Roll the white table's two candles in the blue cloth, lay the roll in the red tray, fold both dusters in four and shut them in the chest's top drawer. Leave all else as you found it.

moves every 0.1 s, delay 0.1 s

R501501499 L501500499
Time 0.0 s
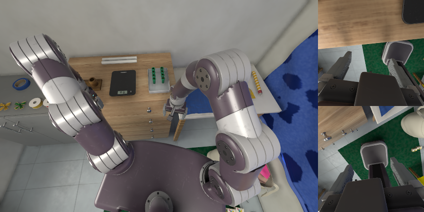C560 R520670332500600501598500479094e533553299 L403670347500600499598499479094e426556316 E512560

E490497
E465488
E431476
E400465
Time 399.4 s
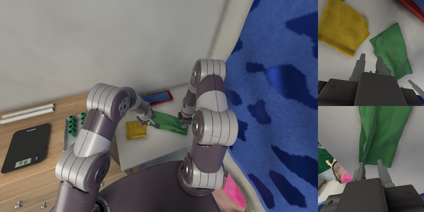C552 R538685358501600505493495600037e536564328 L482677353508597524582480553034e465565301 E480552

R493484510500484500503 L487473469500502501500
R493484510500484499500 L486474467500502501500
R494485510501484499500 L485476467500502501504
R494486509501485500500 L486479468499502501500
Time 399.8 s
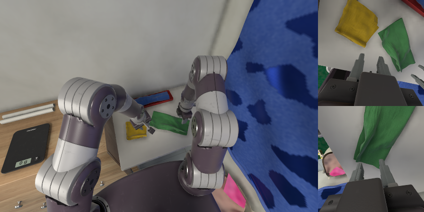C552 R536679363501600506469495595040e534561327 L477666340507597524584481550038e461552290 E480552

R494486509501487500504 L486481469499502501500
R495488508501488499500 L487484470500502501500
R496490506501489499500 L488487473500502501500
R497494503500493500500 L492493483
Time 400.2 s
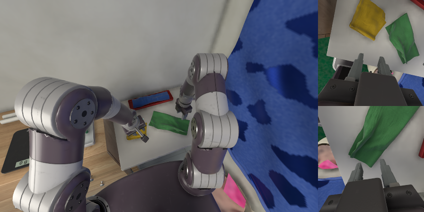C552 R534673367500600507452494588044e533558325 L471658327507597524586482548038e456543279 E480552

L497499493499500500503
hold
hold
R500500499
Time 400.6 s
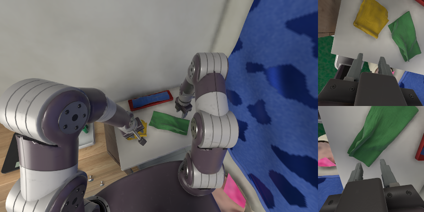C552 R533673367500600507450494587044e533558325 L471658326507597523586482548041e456543278 E480552

hold
hold
hold
E502500
E515500
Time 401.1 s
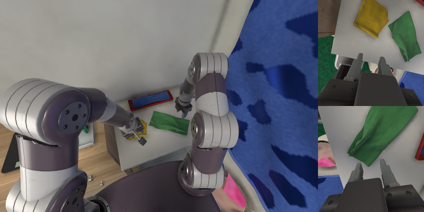C552 R534672367500600507450494587044e533558325 L471658326507597523586482548041e456543278 E480552

E541500
E573500
L499500499 E605500
E631500
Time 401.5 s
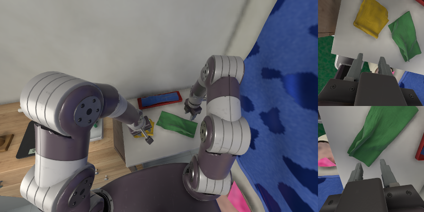C552 R552672361501600507463494593044e546558319 L484658329510597522592482536041e463543284 E488552

E646500
E652500
L499501499 E646500
E629500
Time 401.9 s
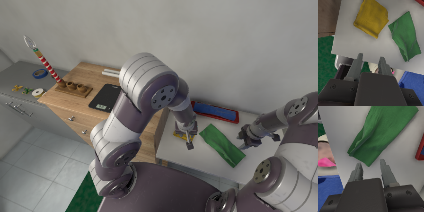C552 R623672300505600505528494596044e592558271 L549658317522597511594482471041e505543294 E526552

E602500
E567500
hold
hold
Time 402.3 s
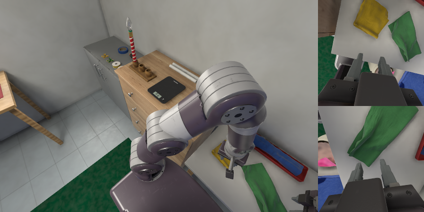C552 R641672243506600502565494576044e601558229 L581658288524597501574482435041e531543286 E550552

hold
hold
hold
hold
L498499502
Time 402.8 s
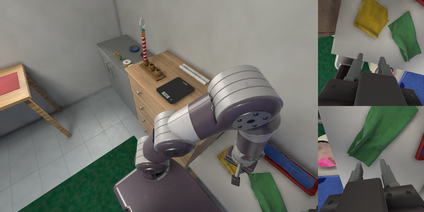C552 R641672239506600502567494574044e601558226 L582658286524597500572482433041e533543285 E552552

L492490511501500501500
L486481522502500502500
L483478528502500503500
L481478529502500503503
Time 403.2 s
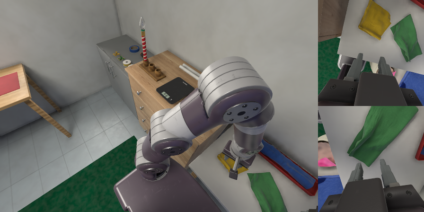C552 R641672239506600502567494574044e601558226 L578651293522598502572485433041e525539288 E552552

L480480530502499503500
L480482530502499503500
L478485530503500503500
L476488531503500503500
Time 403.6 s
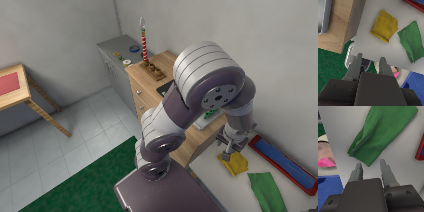C552 R641672239506600502567494574044e601558226 L570643306518598505573489432044e515535291 E552552

L474490532503500503500
L472491534504500502503
L470492536504500502500
L469493537504500502500
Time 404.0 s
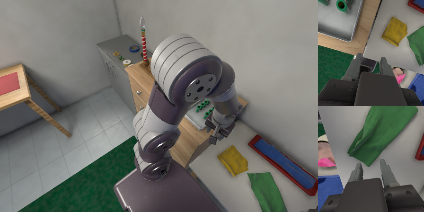C552 R641672239506600502567494574044e601558226 L561639318516598508573493432047e508533292 E552552

L467493538504501502500
L466494539505501502503
L466496540505500502500
L465498540505500502500
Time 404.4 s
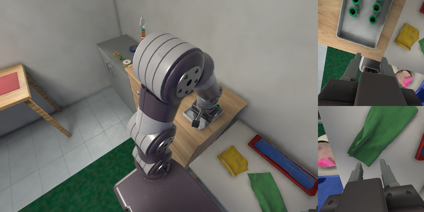C552 R641672239506600502567494574044e601558226 L546636336515598513572499431050e501532293 E552552

L464500539507501503500
L462503538509501504500
L459507538511501504500
L458511536511501504503
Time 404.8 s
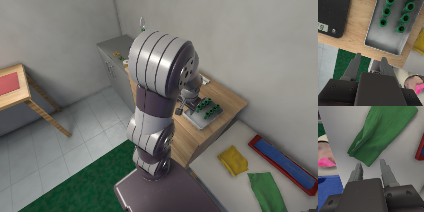C552 R641672239506600502567494574044e601558226 L532636350512597522571507430050e500533295 E552552

L456514534511501504500
L454516533512500504500
L454518532512500504500
L454518531511501504503
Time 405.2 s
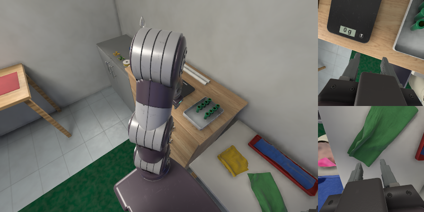C552 R641672239506600502567494574044e601558226 L513643366507592538569523431053e498535304 E552552

L454518531511502504500
L455516530511502505500
L454516528511503505500
L454518527510504505500
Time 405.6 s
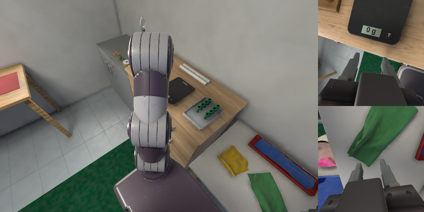C552 R641672239506600502567494574044e601558226 L497650377505587549566535433056e495540313 E552552

L457520525509504505500
L459521525510504505503
L461522524510504505500
L464522524509503504500
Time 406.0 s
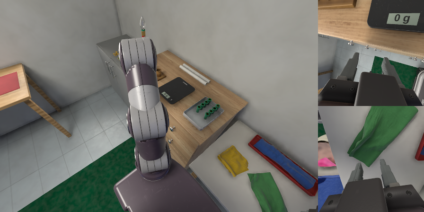C552 R641672239506600502567494574044e601558226 L480659388504580560559547434059e485548325 E552552

L468522525509503504500
L472522526509504503500
L477522526506505499500
L479522527504505495500
